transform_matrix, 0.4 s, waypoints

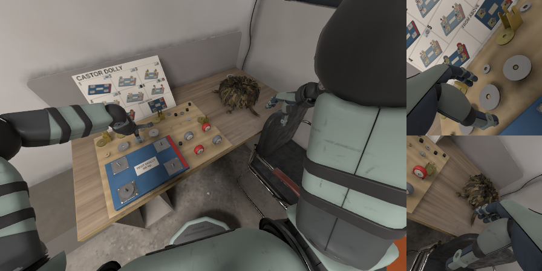R 421 -353 251, 0 0 -100, 100 0 0, 81, tips 13 -10 103, 18 89 104, 3 90 105, -11 90 102. L 596 205 71, 0 0 -100, -95 -33 0, 66, tips 13 0 104, 20 -78 106, 5 -79 105, -9 -34 55. Base. Camera 128 -17 594, 60 -14 -79, -22 -97 0
right matrix: 0.000 1.000 -0.002 0.421 1.000 0.000 0.000 -0.353 0.000 -0.002 -1.000 0.251; gripper: 0.081; thumb: 0.013 -0.010 0.103; index: 0.018 0.089 0.104; middle: 0.003 0.090 0.105; ring: -0.011 0.090 0.102
left matrix: 0.325 -0.946 0.000 0.596 -0.946 -0.325 0.004 0.205 -0.004 -0.001 -1.000 0.071; gripper: 0.066; thumb: 0.013 0.000 0.104; index: 0.020 -0.078 0.106; middle: 0.005 -0.079 0.105; ring: -0.009 -0.034 0.055
base: 0.000 0.000 0.000

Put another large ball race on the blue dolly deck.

left matrix: 0.349 -0.937 0.003 0.611 -0.937 -0.349 0.003 0.219 -0.002 -0.004 -1.000 0.063
